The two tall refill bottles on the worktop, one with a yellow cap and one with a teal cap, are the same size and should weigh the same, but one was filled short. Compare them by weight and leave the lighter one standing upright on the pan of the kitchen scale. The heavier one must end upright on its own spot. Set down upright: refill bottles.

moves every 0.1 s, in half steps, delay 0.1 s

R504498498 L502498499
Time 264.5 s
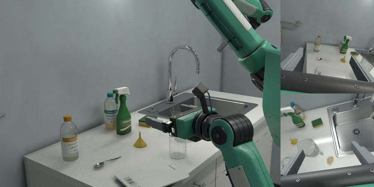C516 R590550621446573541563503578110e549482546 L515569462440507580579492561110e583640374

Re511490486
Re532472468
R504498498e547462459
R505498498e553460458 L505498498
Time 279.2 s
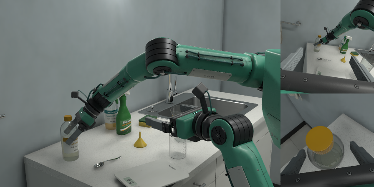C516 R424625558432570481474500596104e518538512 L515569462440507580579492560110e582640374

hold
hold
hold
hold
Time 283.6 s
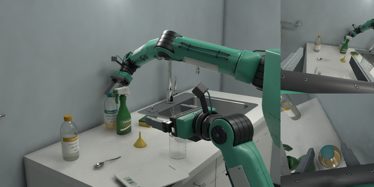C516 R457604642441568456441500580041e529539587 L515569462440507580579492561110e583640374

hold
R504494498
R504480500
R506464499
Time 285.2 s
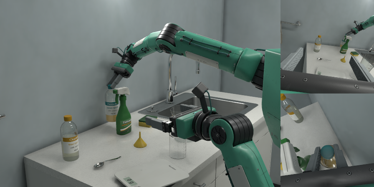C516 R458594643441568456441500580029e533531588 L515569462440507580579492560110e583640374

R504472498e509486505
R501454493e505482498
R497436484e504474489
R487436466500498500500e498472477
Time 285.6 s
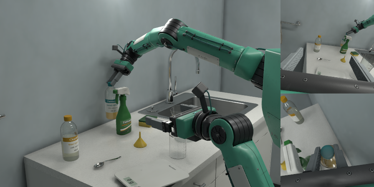C516 R458587643441568456441500580029e534525587 L515569462440507580579492560110e583640374

R474454444500494500500
R462476423500492500500
R455494411500492500500
R453500407500492500500
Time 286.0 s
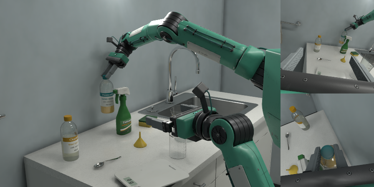C516 R451580629443568454437500578029e530520577 L515569462440507580579492561110e583640374

R456502404501490502500
R463500400499490503500
R472500396498490501500
R485502395500488500500
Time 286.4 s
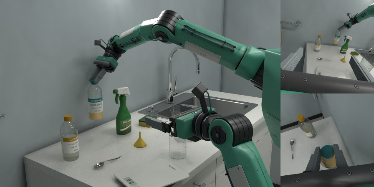C516 R441581608446568450432500573029e526518563 L515569462440507580579492561110e583640374

R500502394500488500500
R517502393500488500500
R535502398500486500500
R549502405498486501500e512466435
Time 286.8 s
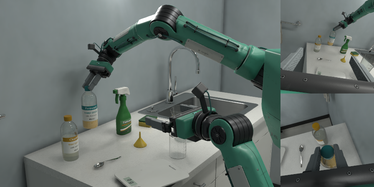C516 R442583584451568446425500566029e525512545 L515569462440507580579492561110e583640374

R563502412498486501500e518462439
R573504418500486500500e518464439
R581504421500486500500e521466440
R583502427500486500500e523470445
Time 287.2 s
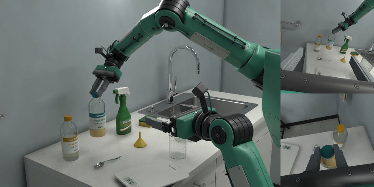C516 R456585565457568441419499559029e530502531 L515569462440507580579492560110e583639374

R584502429497486499500e526472446
R584502429497486499500e527474448
R584504429500488500500e529476447
R582504429500488500500
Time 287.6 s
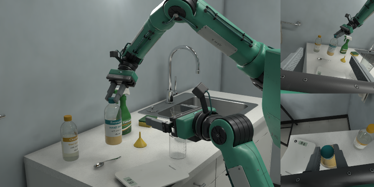C516 R475587549463568437414500550029e537496519 L515569462440507580579492560110e582640374

R584504429498486501500
R584504429497486499500
R582504429499488498500e538476458
R580508430500488500500e540476466
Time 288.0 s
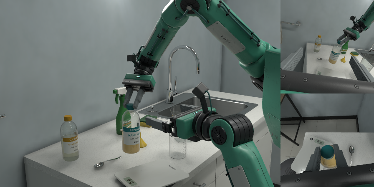C516 R493589533469568434409500542029e545490507 L515569462440507580579492560110e582640374

R576514435498488501500e530486469
R561524446498490501500e517492484
R536536464500494500500e497504497
R519540478499496498500
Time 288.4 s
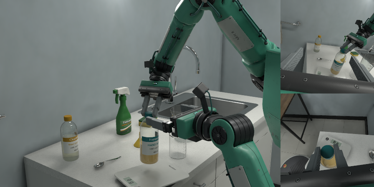C516 R508594520474568432406499535029e550488503 L515569462440507580579492560110e583639374

R507532490
R503520497
R504510500
R504504500501500502519
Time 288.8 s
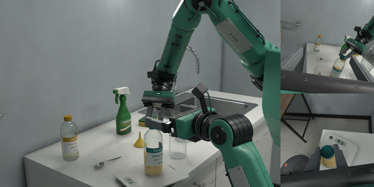C516 R509600518476568431406500534029e547491503 L515569462440507580579492560110e583639374

hold
hold
hold
hold
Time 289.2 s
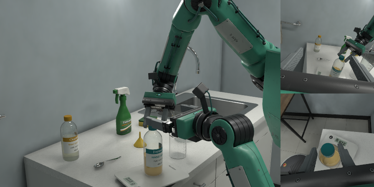C516 R509601518475568431406500534048e546492503 L515569462440507580579492560110e583640374

hold
hold
hold
hold
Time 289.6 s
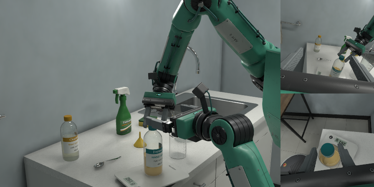C516 R509601518475568431406500534048e546491503 L515569462440507580579492560110e583639374

hold
hold
R505484511
R511468524
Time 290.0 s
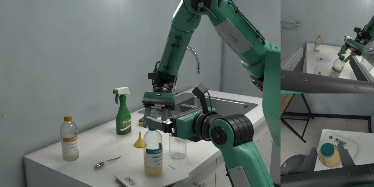C516 R509600519475568431406500534048e547491503 L515569462440507580579492560110e583639374

R517448536
R522434547
R522426554
R522426554499500498540
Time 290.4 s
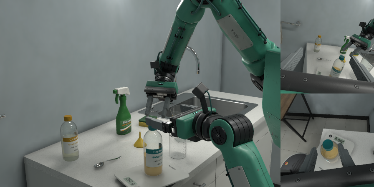C516 R512588527475568431406499534048e553483507 L515569462440507580579492560110e583639374

R520440544499500498540
R514456531500500500540
R507476516500500500522
hold
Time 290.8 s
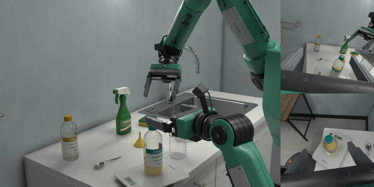C516 R516577535475568431406500534104e558479510 L515569462440507580579492560110e583639374

hold
hold
hold
hold
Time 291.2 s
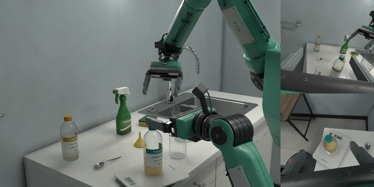C516 R515577536475568431406500534104e558479510 L515569462440507580579492560110e583639374

hold
hold
hold
hold
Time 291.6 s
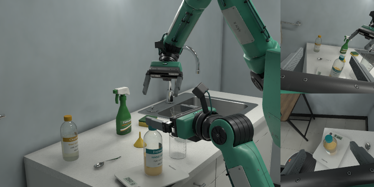C516 R516577536475568431406500534104e558479510 L515569462440507580579492560110e583639374

hold
hold
hold
hold
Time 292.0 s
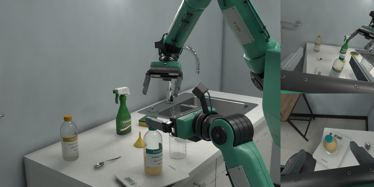C516 R516577536475568431406500534104e558479510 L515569462440507580579492560110e583639374

done
